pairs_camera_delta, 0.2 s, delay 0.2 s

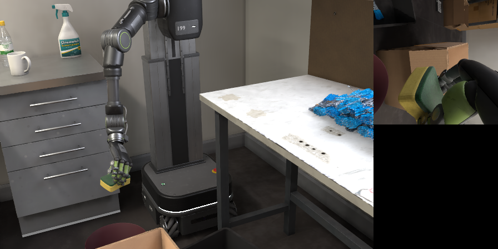R -255 195 1582, -40 92 -5, 73 29 -61, 49, tips 16 14 114, 25 79 114, 7 80 115, -11 74 111, -28 75 99. Camera 1291, -5 -93 -37

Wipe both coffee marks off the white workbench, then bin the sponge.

position x=-23 y=+32 z=-9 rotation rx=+0.8 ry=+6.8 rz=+3.0 grip=-15 thumb thumb_x=+0 thumb_y=+7 thumb_z=-1 index index_x=+0 index_y=+0 index_z=+0 middle middle_x=+0 middle_y=-1 middle_z=+0 ring ring_x=+0 ring_y=+0 ring_z=+0
